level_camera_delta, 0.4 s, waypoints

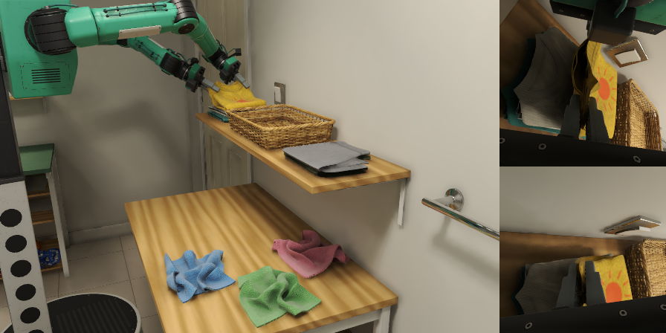R -21 220 1783, 66 66 -36, 31 -67 -67, 8. L -140 225 1732, 85 52 -11, 32 -68 -66, 8. Base. Camera 679, -1 30 95, 100 2 0

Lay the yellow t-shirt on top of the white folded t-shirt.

R492528515491500495499 L493530515491500495499 B500500500
